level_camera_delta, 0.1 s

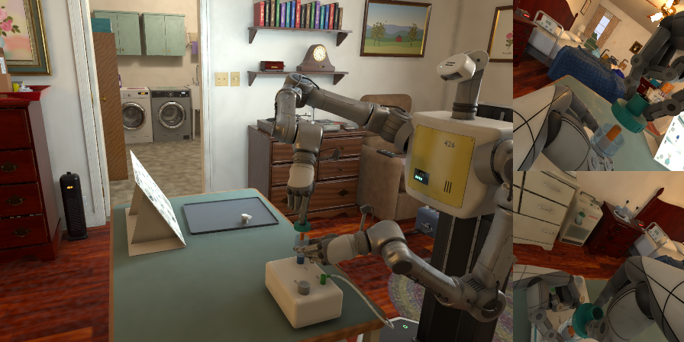R 136 429 917, 0 100 0, -30 0 -95, 7, tips 16 34 134, 17 66 135, 7 49 68, -11 47 60. L 141 515 915, -71 34 62, 66 -1 75, 21, tips 14 -24 134, 16 -73 135, 7 -48 67, -11 -47 60. Base. Camera 658, 1 31 95, 100 -2 0

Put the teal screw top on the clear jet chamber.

R500501500500500500493t501519493i503482494m500500500r500500500 L500500500500500500485t497477494i503522492m500500500r500500500 B500500500
